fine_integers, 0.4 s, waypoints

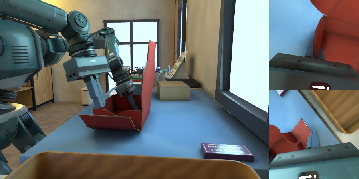R 501 -252 125, 32 -11 -94, -40 -92 -3, 0. L 528 113 19, 44 0 -90, 0 -100 -1, 9. Base. Camera 690 -740 250, -19 97 -17, 98 19 -1
50074,-25172,12459,29874,-6290,5346,0,52811,11291,1937,-30541,81,-7133,942,0,0,0

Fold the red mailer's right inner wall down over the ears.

50882,-26250,7022,30647,-566,6511,0,52866,11323,1402,-30441,91,-7436,748,-3,-3,-2
